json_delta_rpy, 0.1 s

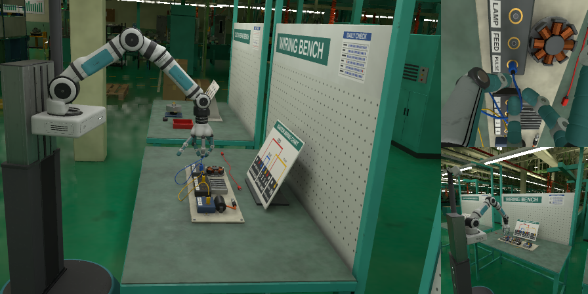R 642 174 943, 6 -4 -100, 79 -60 7, 22, tips 0 -19 146, 112 -36 130, 11 15 146, -11 15 146, -112 -36 130. Base. Camera 895 -1758 1531, -8 96 -27, 99 10 6

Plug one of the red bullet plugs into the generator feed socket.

{"arm": {"position": {"x": 0.1, "y": 0.1, "z": 16.1}, "grip": 0.26, "thumb": {"thumb_x": 0.0, "thumb_y": -2.4, "thumb_z": -0.1}, "middle": {"middle_x": 1.3, "middle_y": 1.7, "middle_z": -0.2}, "ring": {"ring_x": -1.4, "ring_y": 1.5, "ring_z": -0.2}}}
